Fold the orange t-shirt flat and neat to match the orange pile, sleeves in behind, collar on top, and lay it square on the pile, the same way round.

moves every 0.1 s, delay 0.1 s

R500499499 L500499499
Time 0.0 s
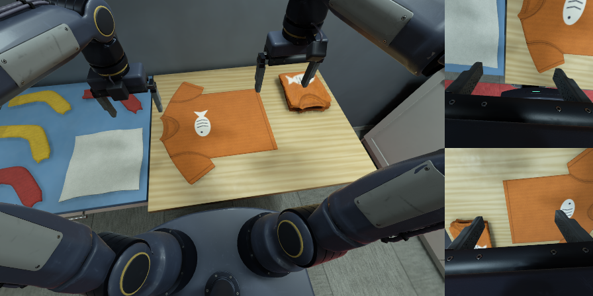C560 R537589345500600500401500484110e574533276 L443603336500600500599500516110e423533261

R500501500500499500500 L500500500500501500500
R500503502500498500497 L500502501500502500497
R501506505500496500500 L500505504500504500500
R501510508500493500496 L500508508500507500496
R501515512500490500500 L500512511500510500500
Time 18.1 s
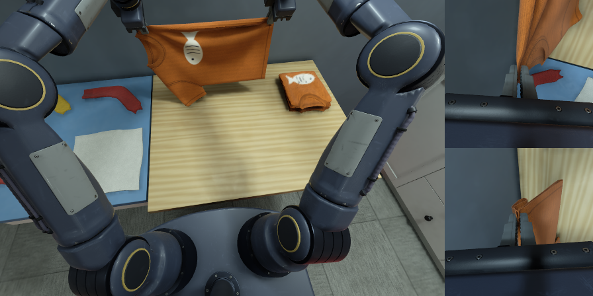C560 R537585419492584553513553417005e567549314 L440585403492585552513553416005e429547296

R498484509505500501500 L498485509505500501500
R499486507505500501500 L499487508505500500500
R499489506504500500500 L499489506504500500500
R499492504503500500500 L499492504503500500500
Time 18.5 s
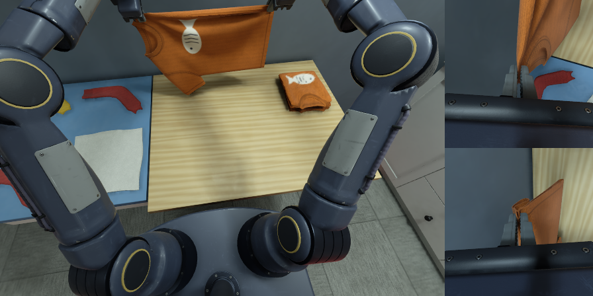C560 R536579423490580559513560421005e566549316 L439579408491580559513559421005e430547298

R499495502 L499495502
hold
L500499499
hold
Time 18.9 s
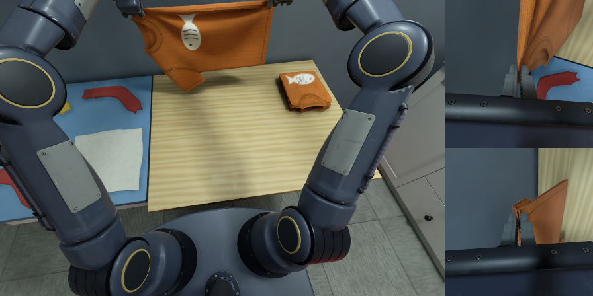C560 R536576425490579561513562422005e565550316 L439577409491579561513561422005e430548298

hold
hold
hold
hold
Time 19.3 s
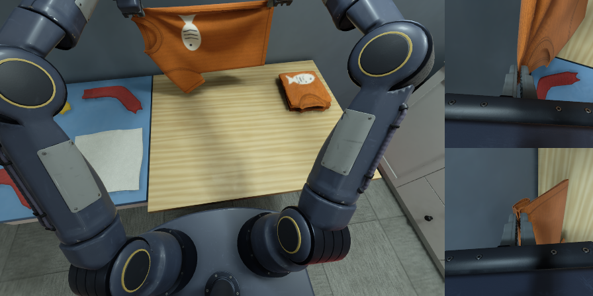C560 R536577425490579561513562422005e565550316 L439577409491579561513561422005e430548298

hold
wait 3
R500500497 L500500497
R500501496 L500501495
R501502493 L501502492
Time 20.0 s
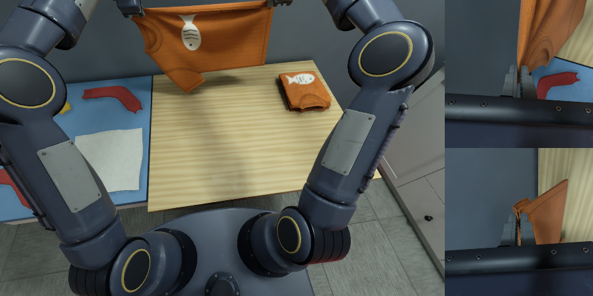C560 R536577425490579561513562422005e565550316 L439577409491579561513561422005e430548298

R501504489501500500500 L501504490
R502505485 L502506486501500501500
R502508483 L502508483
R503510480 L502510480501500500500
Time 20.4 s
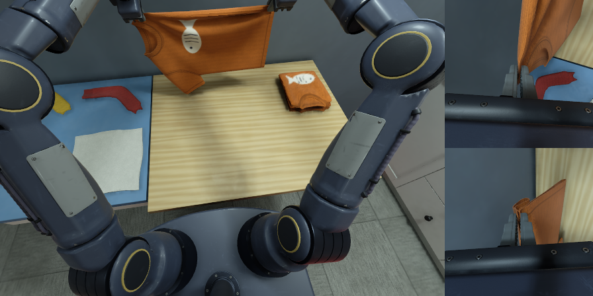C560 R536579421490578561513562423005e568547312 L439579406490579561512562422005e429545294

R503512479501500500500 L502512478
R503513478e513492480 L503514477501500500500
R503516476 L503516476
R504518475501500501500 L504518475
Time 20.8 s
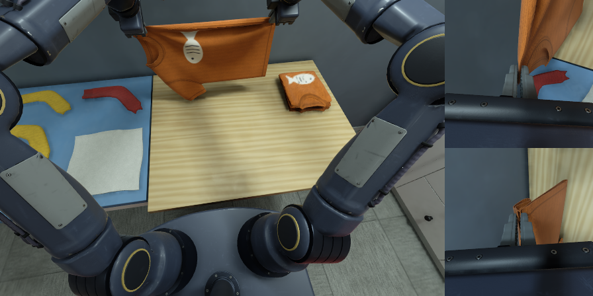C560 R538584413490578562513563423005e573543304 L441584398490578562512563423005e426540285

R504520475 L503520475
R503521475 L504521475501500500500
R503522476 L503523476
R504524476501500500500 L503524476
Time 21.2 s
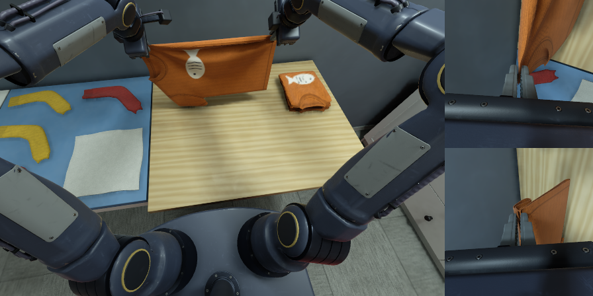C560 R539592404490577563512564424005e576540295 L442592388490577563512564424005e424537277

R504525475 L503524476
R503524476 L503524476501500500500
R503525476 L503525476
R503524477501500500500 L503525477
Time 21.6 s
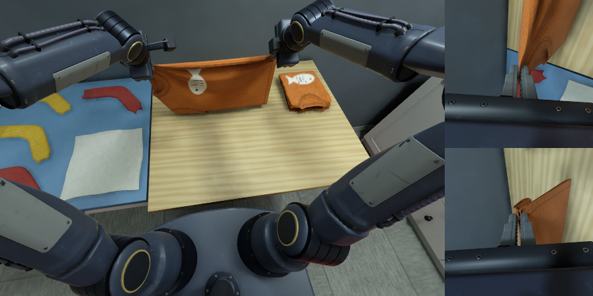C560 R541603394490576564512565425005e577537287 L444603379490576564512565425005e424535271

R503525477 L504525477
R503525476 L503525476501500500500
R503525477 L503525476
R503524477501500500500 L503525476
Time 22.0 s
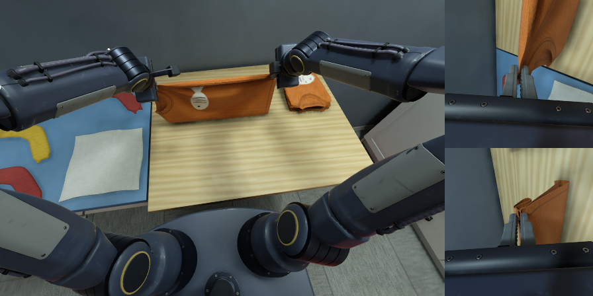C560 R542612386490576565512565425005e577536282 L445612371490576564512565425005e424534267

R503525476 L503525476
R503524476 L503524477e499500499
R504524477 L503524477
R504525478 L503525477501500500500
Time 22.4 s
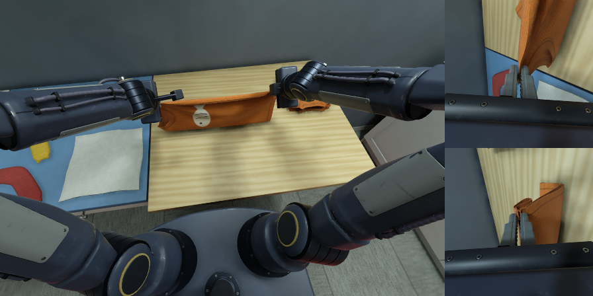C560 R544624376489575565512566426005e577535279 L447624360490575565512566426005e424533265

R504526477 L504525477
R503525477 L503525478
R503525477e506504507 L503525477
R503526477 L503526477
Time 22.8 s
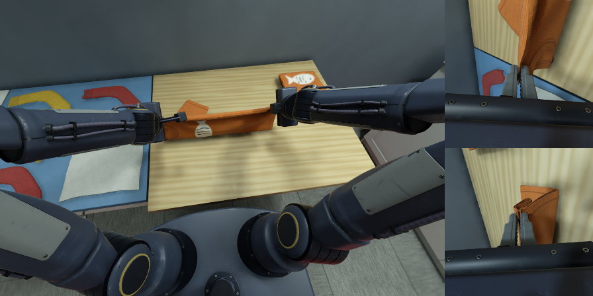C560 R545634367489575565512566426005e576535279 L448634351490575566512566426005e425533267

R504525477501500500500 L503525477
R503524478 L503525477
R503523478 L503524477
R502522479 L503522478501500501500
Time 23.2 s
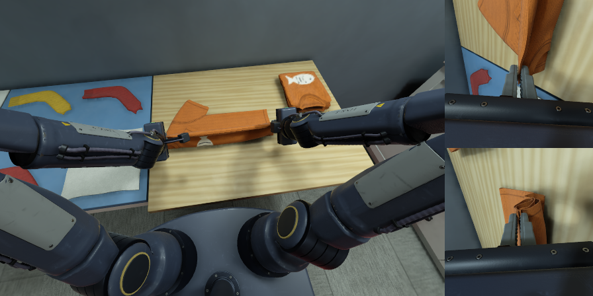C560 R547645357489575565512566426005e581537283 L449645342490575566512566426005e426535273

R502521479501500500500 L502521479
R503520480 L503520480
R503517481e519517514 L502518482
R502515483e521519512 L502515483
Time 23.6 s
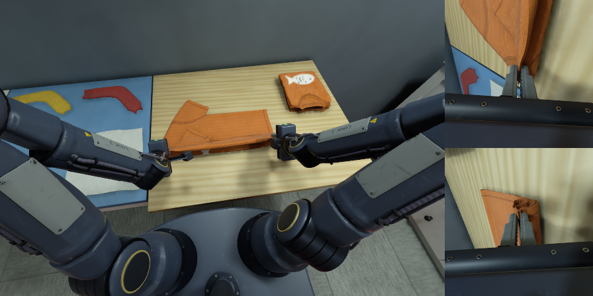C560 R548654349489574566512567427005e586542289 L451654334489574566511567427005e427539284

R502513485e522520511 L502513485
R501511487e521520509 L502511487
R501509490e520519506 L501509490
R501506493e516515503 L500506493
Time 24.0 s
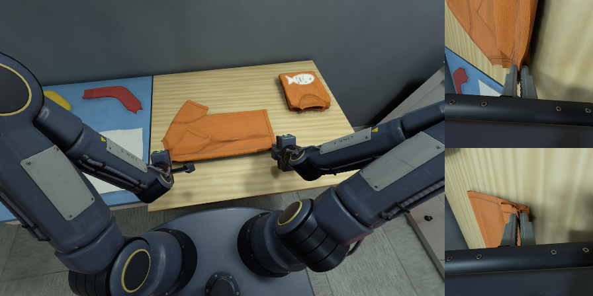C560 R549660343489574566512567427005e595550294 L452660328489574566511567427005e428544293

R501503495e511510501 L500503495
Re505505500 L500501497
hold
hold
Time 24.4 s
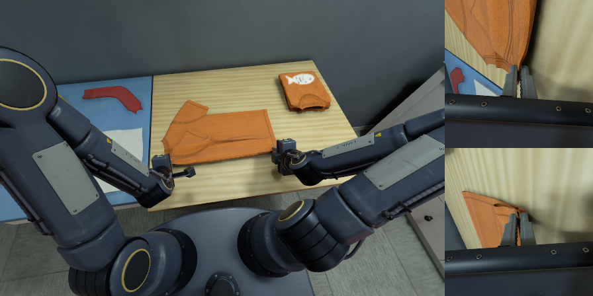C560 R549662341489574566512567427005e600554294 L452662326489574566511567427005e429546296

hold
R500498499499500500500 L500499498499500499500
R500497497498500500500e498495494 L500497497498500499500
R500496495496500499500e495491490 L500496496496500499500
R501496494495500499500e491487488 L500495495495500500500
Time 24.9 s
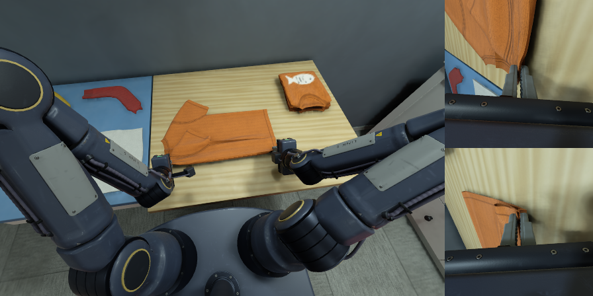C560 R549661341489575565512566426005e599553293 L452661325490575565512566426005e429545294

R501496493494500499500e485483487 L500496493494500500500
R500496492494500499500e484483487 L501496492494500499500
R501497492494500499500e484485489 L501498491494500499500
R501498491493500499500e485486490 L501499491493500499500
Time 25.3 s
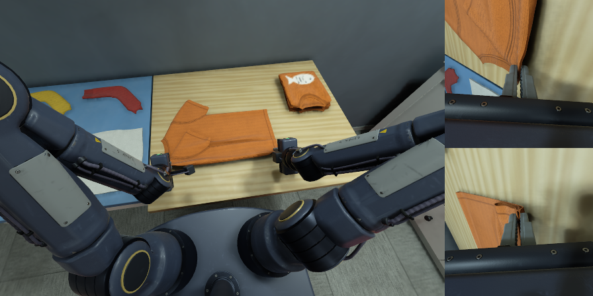C560 R549660339490580559513560421005e595547288 L452660323490580559512560421005e428540287

R501500490493500499500e487489493 L501500490493500499500
R501501490494500499500 L501501489493500499500
R501503489494500499500 L501503489494500499500
R501504489494500499500 L502504490494500498500
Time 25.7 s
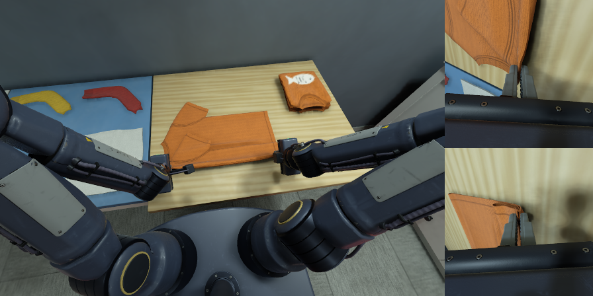C560 R550660335492585551514552416005e589542285 L453660320492586551513552415005e428538281

R501504491495500499500 L501504491
R501502493 L500502493497500500500
R501501496498500500500
R500500498499500500500 L500500498
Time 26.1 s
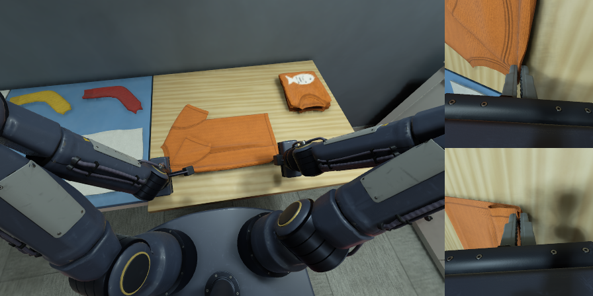C560 R551661332493589546514546412004e588541284 L454661316493589545514546412005e428537281

hold
L500500499
hold
R500499499500500500505 L500499499500500500505
R500499497 L500498498
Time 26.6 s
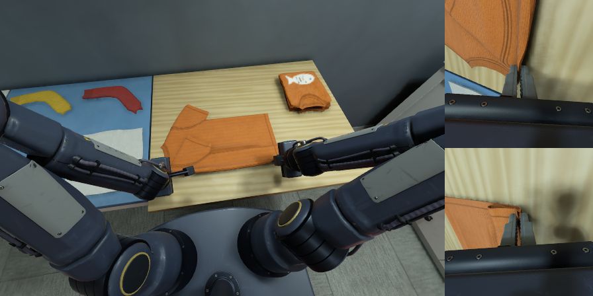C560 R551661332493589545514545412004e587541284 L454662316493589545514545412005e428537281

R501497495498500499526 L500497496498500499526
R502495493496500499500 L500495493497500499500
R501492493496500499522 L500493492496500500519
R501491493496500499500 L500491494496500500500
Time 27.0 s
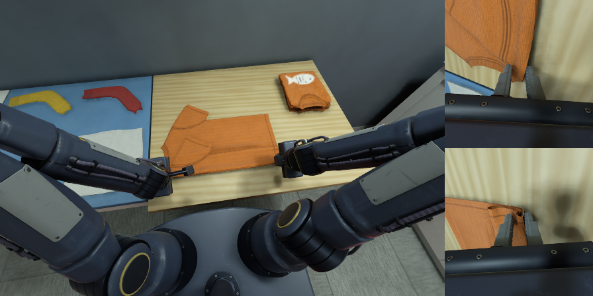C560 R551661330493590542515543411024e585539282 L454660315493590543514543411028e428536278

R500490496497500500500 L501490496496500499500
R500489498497500500500 L500489497497499499500
R500487498 L501488497497500500500
R500487498497500499500 L500487498498500500500
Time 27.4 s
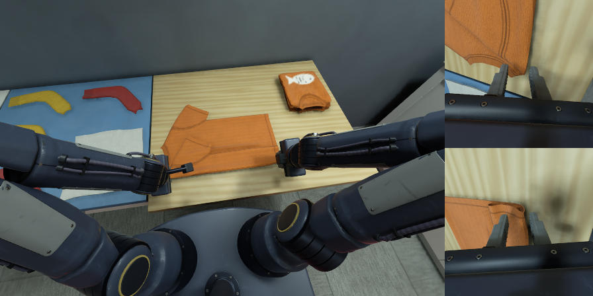C560 R551657329494592538515538409032e579535275 L454657313494592538515538409032e427534270

R500486498 L500486499498500499500
R499489498498500500500 L500489499498500499500
R499492499498500500500 L501492498498500500500
R499496499
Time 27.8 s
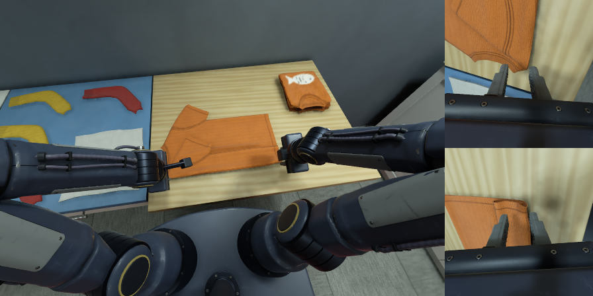C560 R551651328495593535515536408032e576533268 L454652313495594535515535408032e424533262

R500498499 L500498500
hold
hold
hold
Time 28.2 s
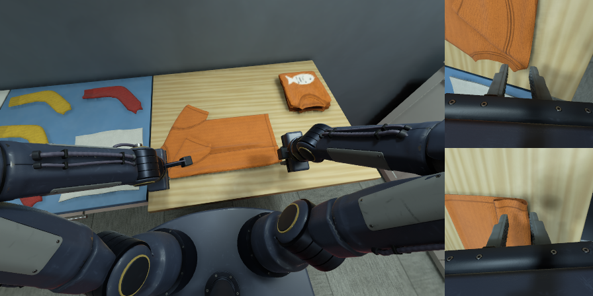C560 R551650328495594534515534407032e575533266 L454650313494594534515534407032e424532261

hold
R500500500
L499500500
hold
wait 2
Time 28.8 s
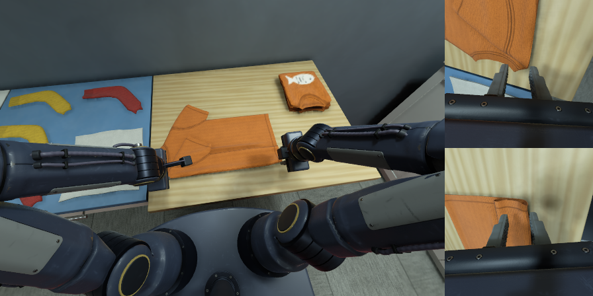C560 R551651328495594534515534407032e576533267 L454651313494594534515534407032e424532261

R500498501 L500497501499500500500
R500495503499500500500 L501494505
R500489506498500500500 L501488511498500499500
R499485509497500500500 L501483516496500499500
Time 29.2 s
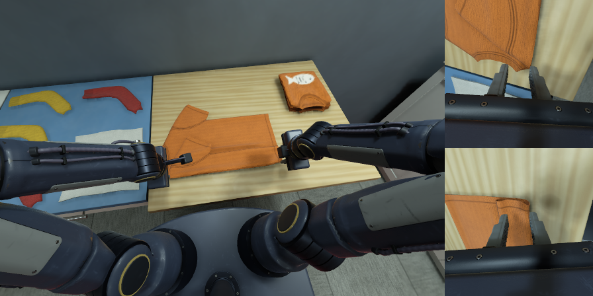C560 R551649329495594533515533407032e575533266 L454649314494594533515533407032e424533261

R498483513496500499500 L501481521495500499500
R498483516495500499500 L502484526494500499500
R498488519495500500500 L503491531495500499500
R497494523495500500500 L504496536495500499500
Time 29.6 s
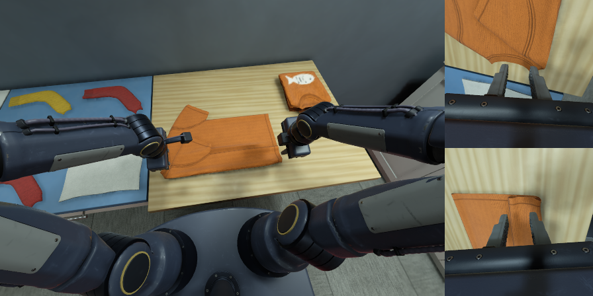C560 R551643335496596527515528405032e575533266 L455642324496597526516526405032e423533261

R497499526494500499500 L505500539495500500500
R496500528494500499500 L506501541496500500500
R496501528495500499500 L507501541496500499500
R496501529495500499500 L507500541496500499500
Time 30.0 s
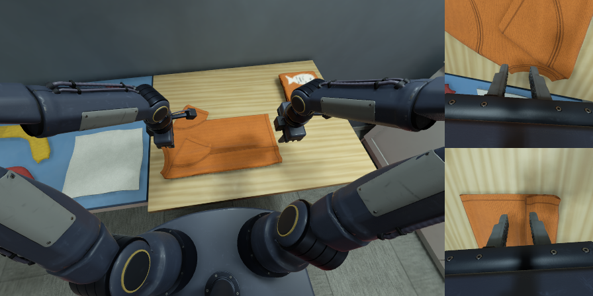C560 R549642346497598519515519403032e580536278 L457642340497598519516519403032e424536275

R496501531495500499500 L506501543496500499500
R496502531495500499500 L507502543496500499500
R496502530495500499500 L507502543496500499500
R495503530495500499500 L506502542496500500500
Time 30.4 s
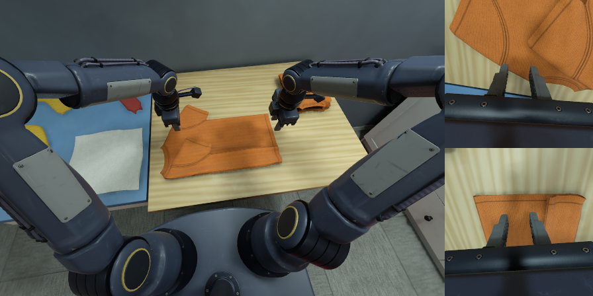C560 R547643359498599511516511402032e582542293 L460643358498599512516512402032e427543291

R496503528496500499500 L505502541496500500500
R496505526496500499500 L505503539496500499500
R496508524497500500500 L504507538496500499500
R496512523498500500500 L504511536497500499500
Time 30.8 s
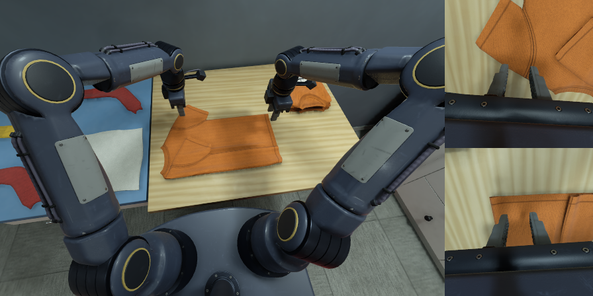C560 R545645370499600504516504401032e581549306 L462644375499600505516505401032e431553305

R497515521498500500500 L503515533498500500500
R497516519498500499500 L502517530499500500500
R497516516 L502518526499500500500
R498514513499500500500 L501516521499500500497
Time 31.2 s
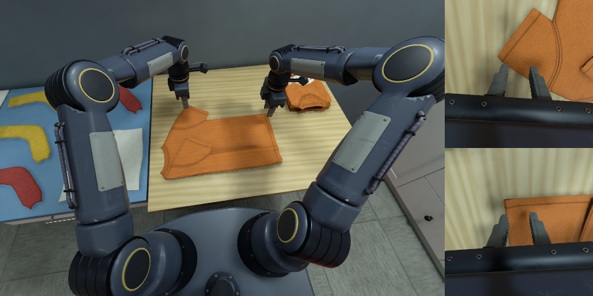C560 R544652379500600501516501401032e579556316 L463651389500600501516501401032e436566316

R499509508 L500511513
R499506504 L500507508500500500497
R499502501 L500502503
hold
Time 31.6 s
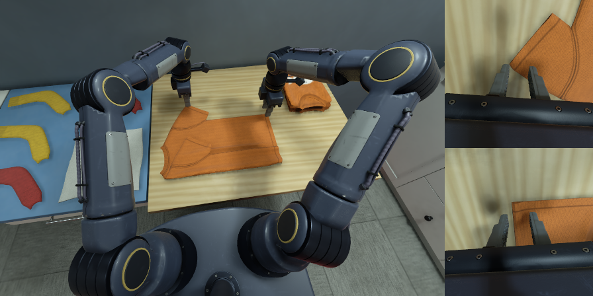C560 R544656382500600500516500401032e578560321 L463656394500600500516500401029e439575322

hold
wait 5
R499498499
hold
hold
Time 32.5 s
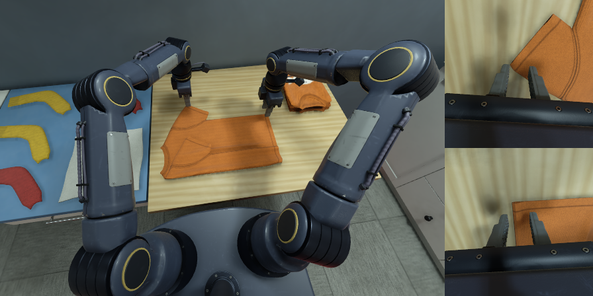C560 R544656382500600500516500401032e578560321 L463656394500600500516500401029e440575322

hold
R500501498 L499502499
R500504498 L499504499
R500507497 L499507498
R500509497 L499509498
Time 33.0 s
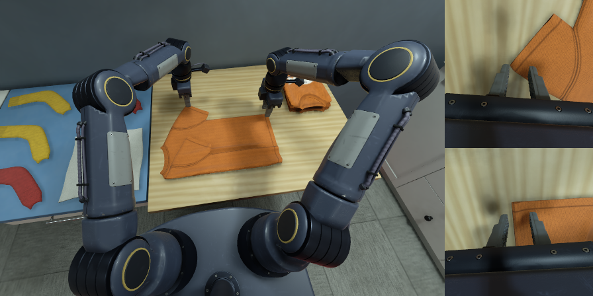C560 R544656382500600500516500401032e578561321 L463656394500600500516500401029e440576322

R500509496 L499510497
R501510497 L500510498
R501509497 L500510498
R501510496 L499510498
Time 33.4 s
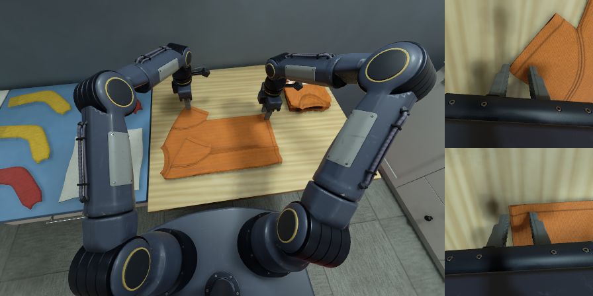C560 R544660381500600500516500401032e578562322 L463660394500600500516500401029e439577323

R500508497 L499508498
R500506498 L499505498
hold
R500501498500500500493 L499502498500500499494
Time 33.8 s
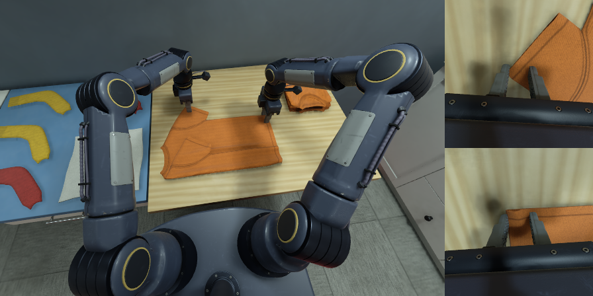C560 R544664381500600500516500401032e579563323 L463664394500600500516501401029e439578323

R500501497 L500502498
R500501496500500499490 L500502497499500500490
R500501496 L500502496499500501490
R500501497500500500492 L500502495500500500490
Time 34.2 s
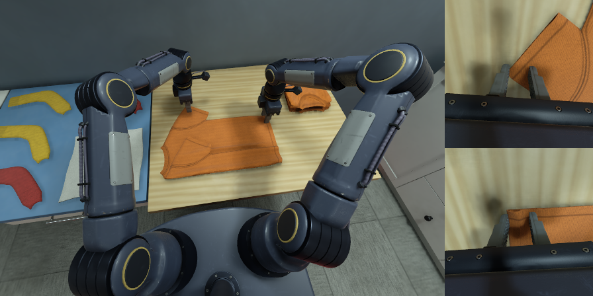C560 R544664380500600500516500401024e579563323 L463664393500600500516500401025e439578323

R500501496
R500501496500500500497 L500502496500501500497
R500501496 L500502496
R500501496500500500496 L500502495500500500497
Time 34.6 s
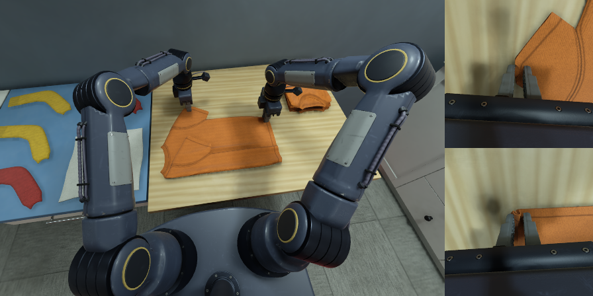C560 R544664379500600500516500401013e579562323 L463664392500600500516500401013e439577323

R500501495 L500502495
R500501496500500500497 L500502495499500500497
R501501496
R501501496500500500504 L500502496500500500505
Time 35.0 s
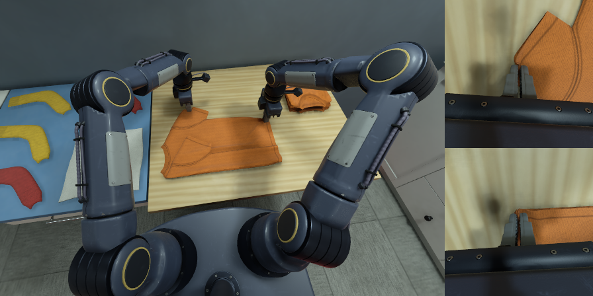C560 R544664378500600500516500401004e579562322 L463664391500600500516500401003e438576322

hold
R500501497
hold
R500501498500500500495 L500502498499500500495
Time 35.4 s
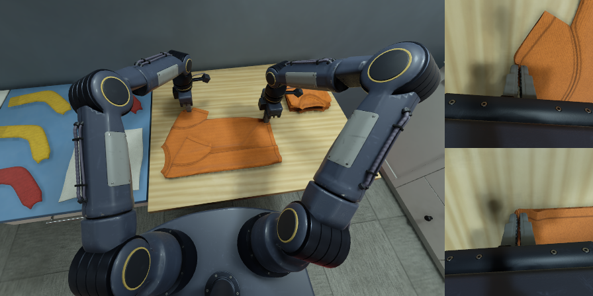C560 R545664377500600500516500401006e579561322 L463664391500600501516501401003e438576322

hold
hold
hold
hold
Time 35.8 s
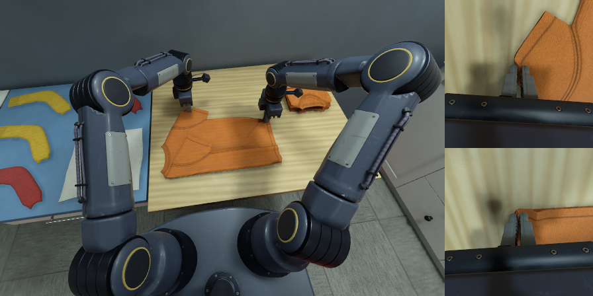C560 R545664377500600501516501401004e579561322 L463664391500600500516500401006e438576322

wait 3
R500500499 L500500498
R500498499501500500500 L500497498501500500500
R500497499502500500500 L500493498502500500500
R500495499503500500500 L500487498503500501500
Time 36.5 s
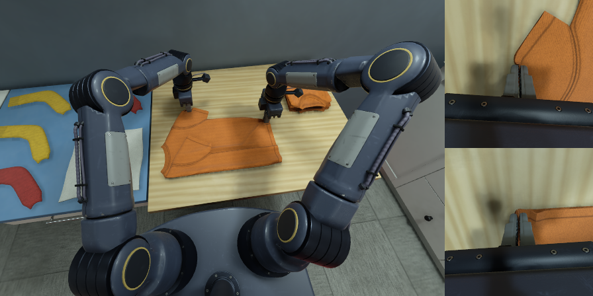C560 R545664377500600501516501401003e579561321 L464664390500600500516500401002e438575322

R499493498504500501500 L500482496504500501500
R499492498504500501500 L500479495504500500500
R500492498505500501500 L500476492505500500500
R500493497506500501500 L501475490505500501500
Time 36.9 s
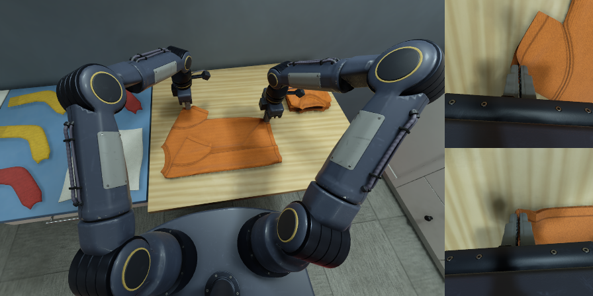C560 R545661377499600505516506401003e580558319 L463657389499600505516505401002e437569318

R500492496506500501500 L502473486505500501500
R500492495506500501500 L502472483506500501500
R500492495507500500500e504492488 L502472479506500501500
R501492495507501501500e503492488 L503474476507500501500
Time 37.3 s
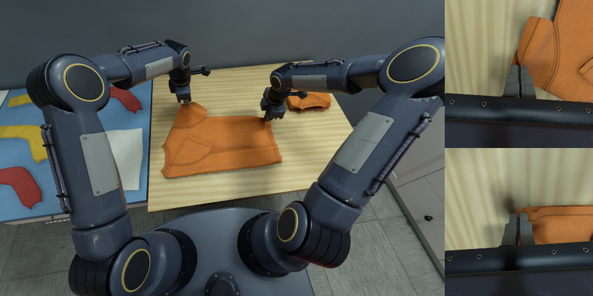C560 R545659376497599513516514402003e581554314 L464647384498599513516513402002e436559311

R501493495507500501500e502491488 L504477473506500501500
R501493494507500501500 L504479471506500501500
R500494493507500501500 L503482470506500501500
R500494493507500501500 L504485468507500501500
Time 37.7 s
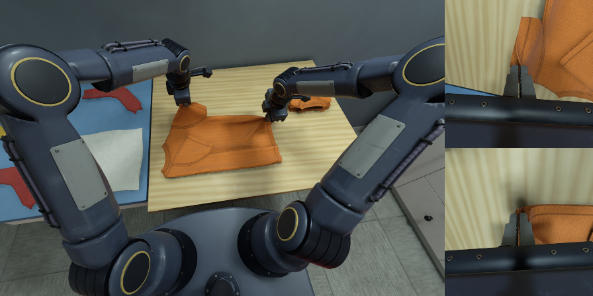C560 R545656374496597523515523404003e582550309 L466637374496597522516522404002e434547299

R501495493507500501500 L504489467506500501500
R501496493507500501500 L505492466506500501500
R501497493507500501500 L504496467506500501500
R500498493508500501500 L505499466507500501500
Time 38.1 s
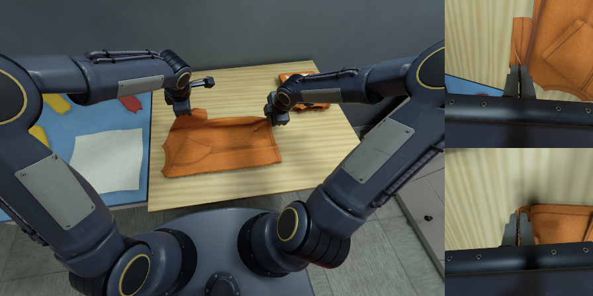C560 R546654372495595531515532406003e581547304 L468633363495595530515530406002e433539286

R500499492508500501500 L505502466506500501500
R501499493507500501500 L504506468506500501500
R501500494507500500500 L504509469506500501500
R501501494507500501500 L504512470507500501500
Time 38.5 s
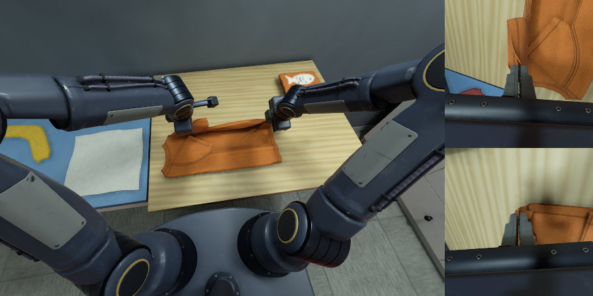C560 R546654369493590542514543411003e579543300 L470633348493592540515540410002e434534276

R501502494507500501500 L504516473506500501500
R501503494507500501500 L503519475506500501500
R500504494506500500500 L503521478506500501500
R500504494506500501500e509505502 L502523480507500501500
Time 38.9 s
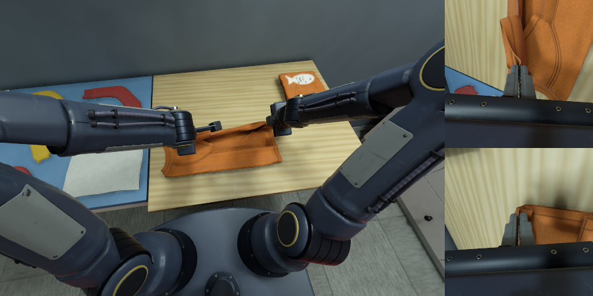C560 R547655367492586550514550415003e576541298 L472639338492588547514547413002e437532272

R500505496507500501500e513508503 L502524484506500501500
R500505497507500501500e516511505 L501524487506500501500
R499505499506500501500 L501522492505500500500
R499504499505500501500 L501520494505500500500
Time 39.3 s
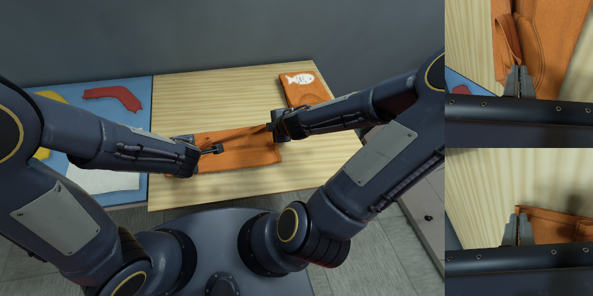C560 R547657365491581558513558420003e581544300 L473649331490583555513556418002e447533276

R499504499504500501500 L500517496504500500500
R500503499504500501500 L500513497503500500500
R500503499 L499509498502500500500
R500502499502500500500 L500505499502500500500
